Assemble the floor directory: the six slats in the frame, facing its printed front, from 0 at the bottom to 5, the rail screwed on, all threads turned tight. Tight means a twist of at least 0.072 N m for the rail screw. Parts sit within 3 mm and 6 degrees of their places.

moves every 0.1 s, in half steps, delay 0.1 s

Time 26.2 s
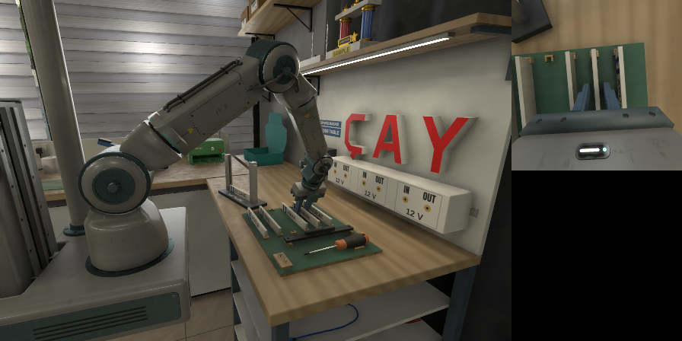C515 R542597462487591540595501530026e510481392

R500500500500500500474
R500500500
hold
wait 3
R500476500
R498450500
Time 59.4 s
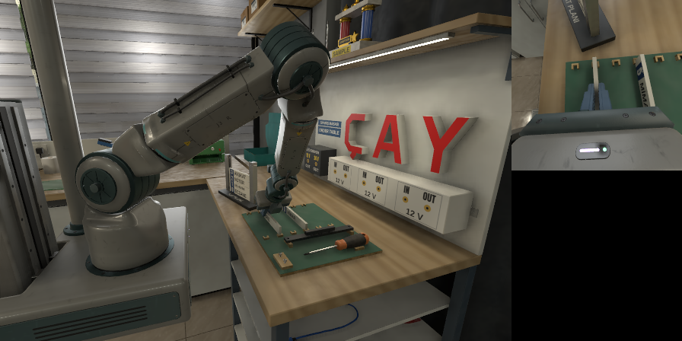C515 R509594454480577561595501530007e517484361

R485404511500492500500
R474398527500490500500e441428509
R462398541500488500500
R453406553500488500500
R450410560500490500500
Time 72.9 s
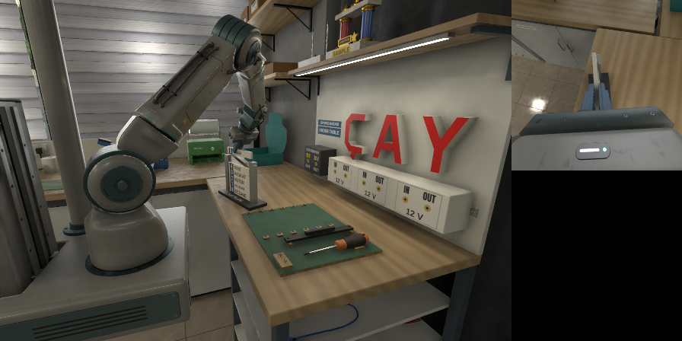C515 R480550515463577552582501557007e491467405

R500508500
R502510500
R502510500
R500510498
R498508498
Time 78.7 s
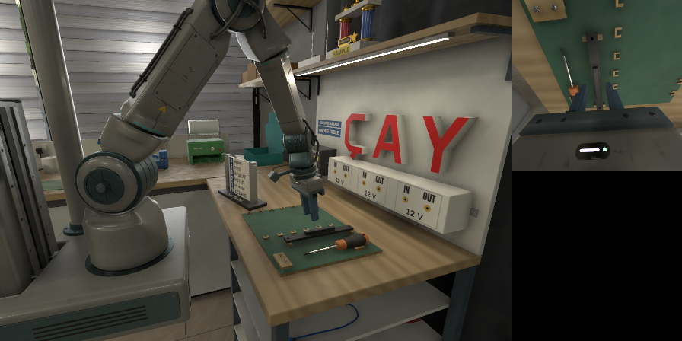C515 R541582417519598506470500595034e492456372

hold
hold
hold
R500514502
R500530502
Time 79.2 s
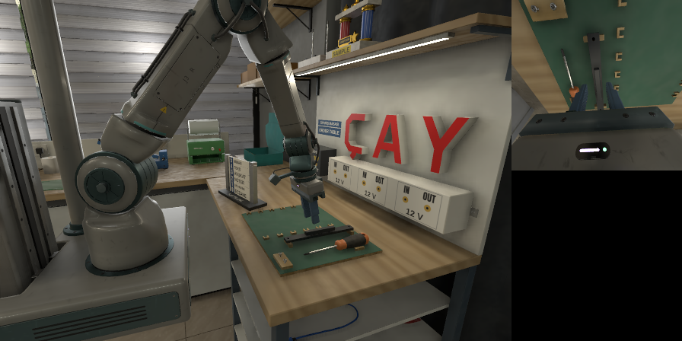C515 R541583416519598506470500595034e492457373

R500544500
R500544500e524522520
R498536500e519518517
R500526500e513514515
R500514502e506508510
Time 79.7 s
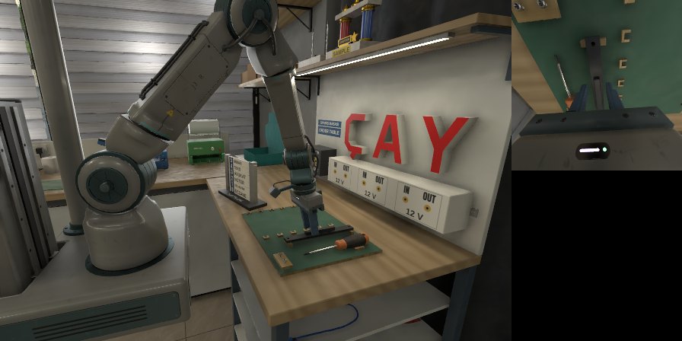C515 R541593416519598506470500595034e497461377

R500506500
hold
R500500498500500500466
hold
hold
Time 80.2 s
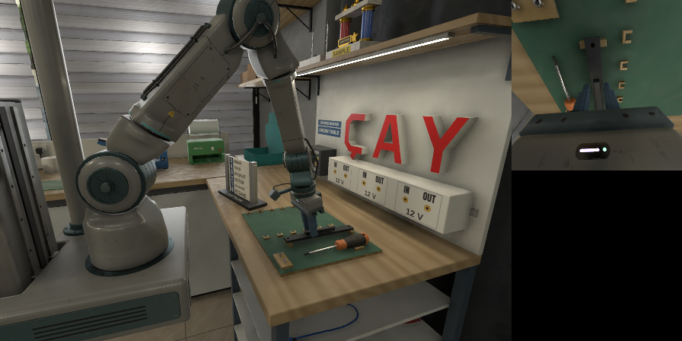C515 R541594416519598506470500595012e498462378

hold
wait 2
R500476500500498500500
R500452502500494500500
R497432503500482500500
R492424510500470500500
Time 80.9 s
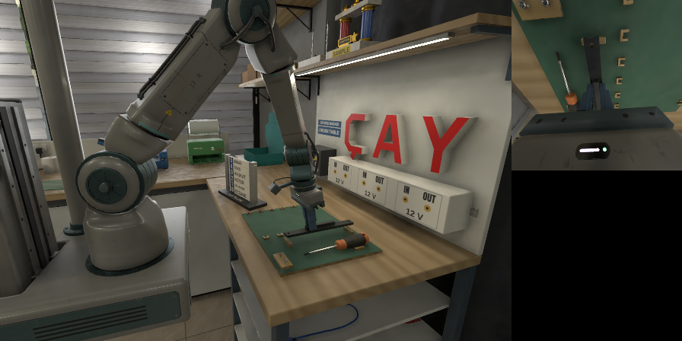C515 R541588417519598506467501594012e496460375

R485424521500462500500
R476428534500460500500
R469436546500460500500
R463440557502460500500e482488482
R457444562502458500500e487492487
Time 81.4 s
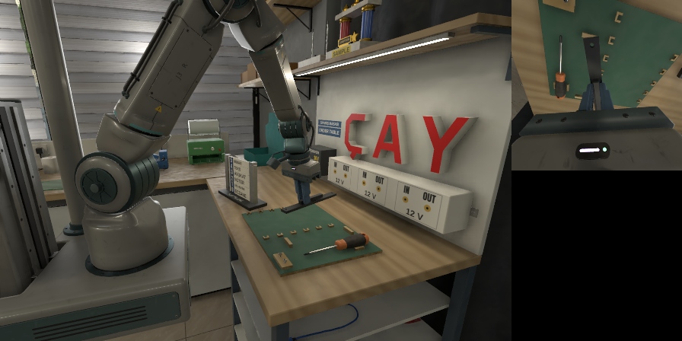C515 R536571425516598512438501579012e489454365

R457446562500458500500e489492493
R455446564500460500500e492494500
R455448564500460500500
R455450564502460500500
R455452564502460500500
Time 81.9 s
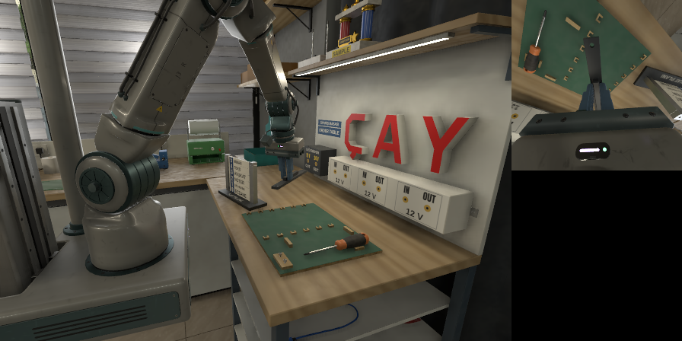C515 R524557441510598517414500551012e486452364

R453456565500460500500
R452462567500460500500
R452470569500458500500
R449478571502458500500e528522529
R447484572502460500500e531526536
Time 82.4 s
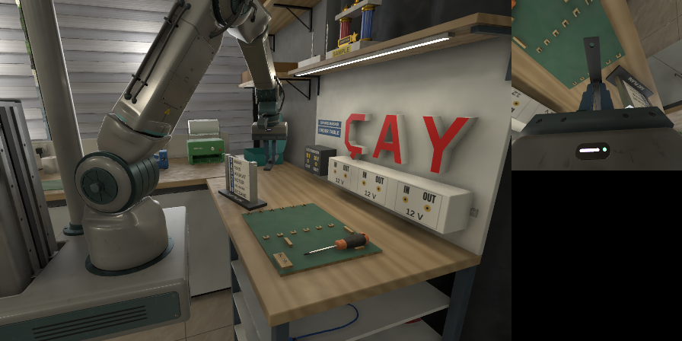C515 R512547458503598519402500517012e488453368

R447490574502460500500
R447496574500460500500
R446498576500460500500
R446500576500460500500
R446500576502460500500
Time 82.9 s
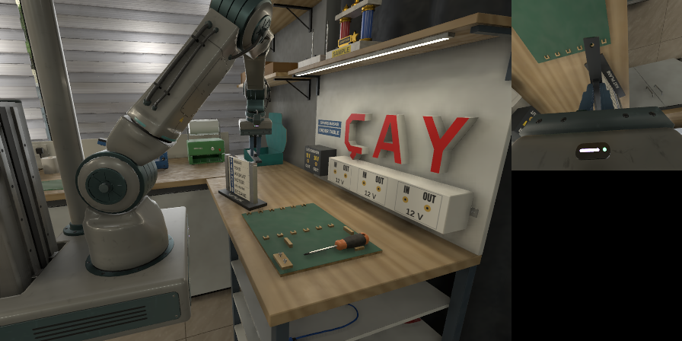C515 R499546477496598519402500482012e495460380

R444500576502460500500
R444500576502460500500e514542573
R450504567500464500500e511542568
R459508554500470500500e508538557
R474510533502480500500e504526538
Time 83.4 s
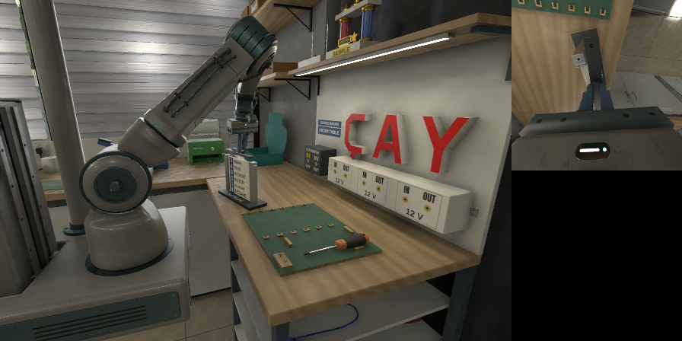C515 R486547495490598516413499450012e499470398

R486510517502488500500
R496508507
R497508503
hold
hold
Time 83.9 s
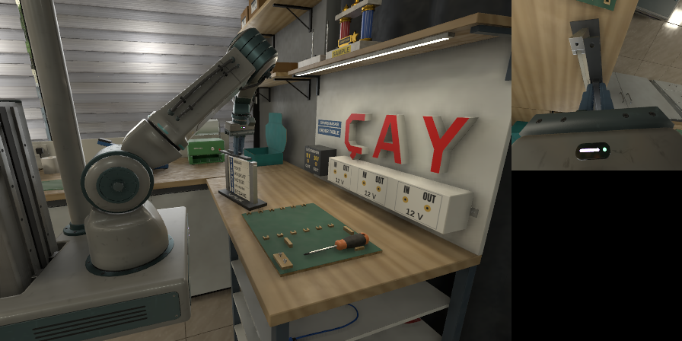C515 R483549499488598516418500443012e499474404

hold
hold
hold
R507500504500498500500
R516502510
R523504515500498502500
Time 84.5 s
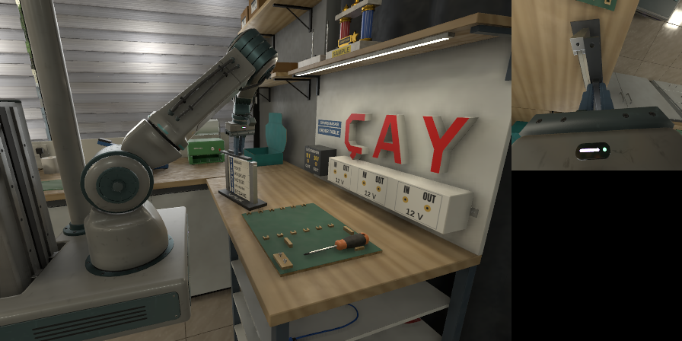C515 R484550500488598516418500443012e500475404

R523504515502498500500
R516506512502498500500
R509508506
R503510503
R502510502
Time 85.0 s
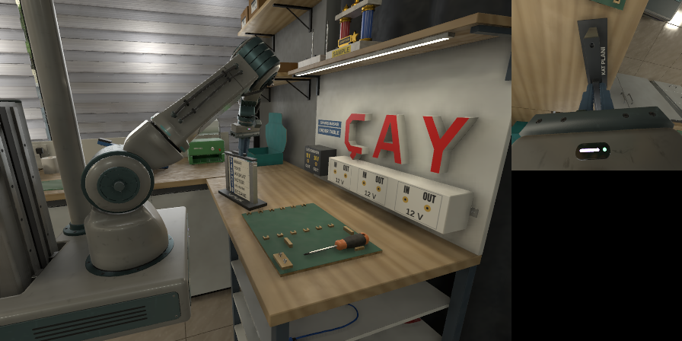C515 R488552503488598516419499442012e501478407

R500508500
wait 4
R500502500
R500496500
hold
R500494500500502500500
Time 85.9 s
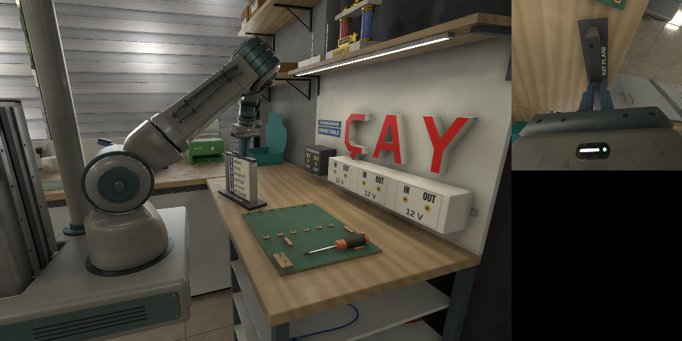C515 R488552503488598516419499442012e501478407

R500496500
R502496502500502500500
hold
hold
hold
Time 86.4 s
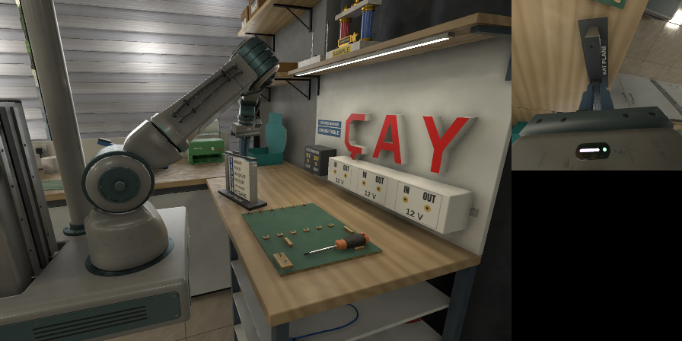C515 R488551503488598516418499443012e501478407

hold
hold
R498502498
R498506498
R500508498
R500508500
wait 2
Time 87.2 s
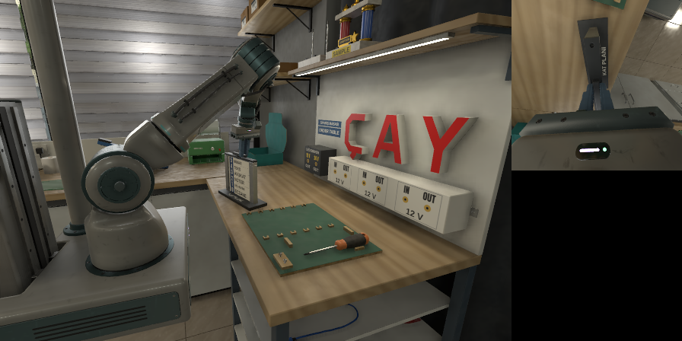C515 R488553503488598516418499443012e501478407

hold
hold
hold
R500502498498500500515
hold
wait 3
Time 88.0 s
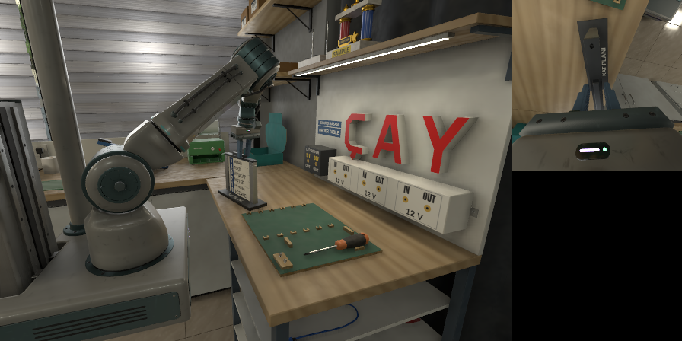C515 R488553503488598516418499443027e501478407

hold
R501480496500496500496
R503464486500492500500
R512462454498486498500
R520476418497482497500e517474432
R527488397497480497500e522474413
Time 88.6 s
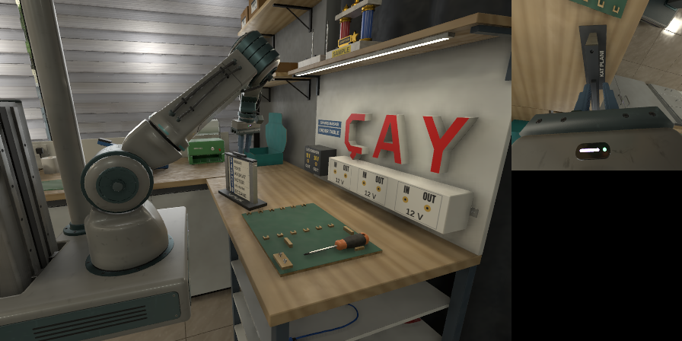C515 R489547497488598514422500437023e501476404

R529496390497478497500e519476408
R527502389497476497500e515480407
R527502389497474497500e510482408
R529508390495472497500e508488410
R529514390495472497500e507494411
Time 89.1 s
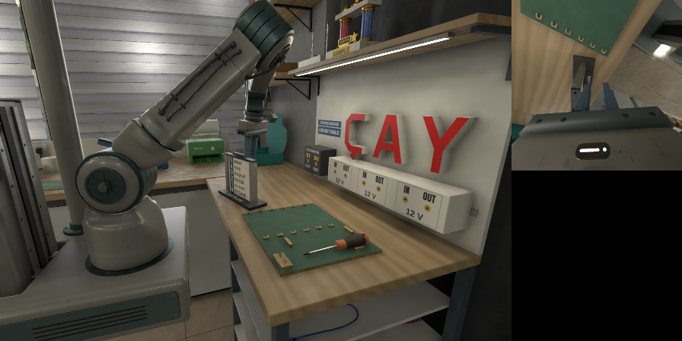C515 R496547469488599509437500423023e505470380

R526526393495472495500e507500413
R525534395497474495500
R526546401497474495500
R526552403497474495500
R525558405497474495500
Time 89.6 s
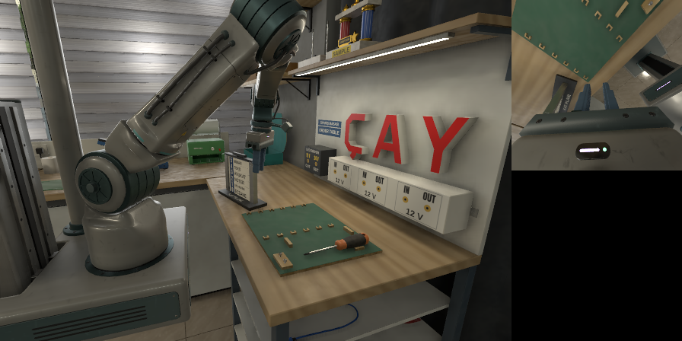C515 R503555443491600504457500410023e506469358

R525558407497474495500e505524430
R525558407497474495500e505528430
R525558407497474495500
R525558407499474496500
R525560407499474494500
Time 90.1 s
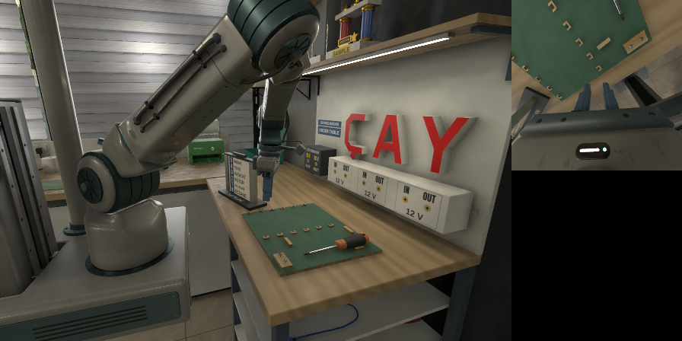C515 R509570419494600501479500402023e507475340

R525560407499476494500
R524560411499476496500e491532432
R521562423499478496500e495536441
R516562438499478496500e499536457
R511554461
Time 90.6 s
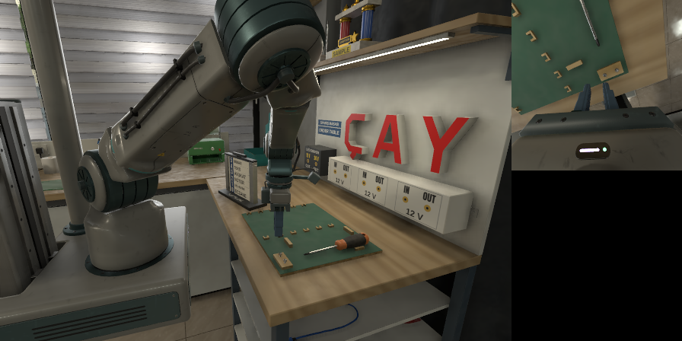C515 R515585397499600500500500400023e505483323

R504540480
R501522494
hold
hold
hold
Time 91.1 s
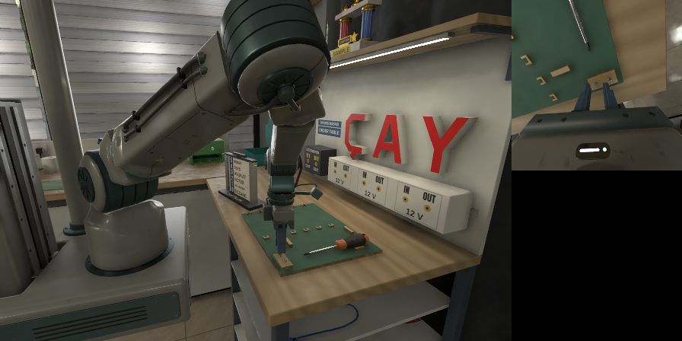C515 R516592394499600500504500400023e506487320

R502500500
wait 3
R500512500
R498522502
R498526502
R500520502
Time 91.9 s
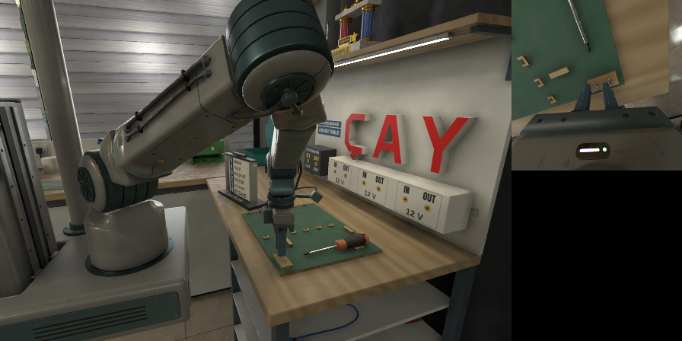C515 R516595394499600499503499400023e507488321

R500512502
hold
hold
R500500498500500500478
hold
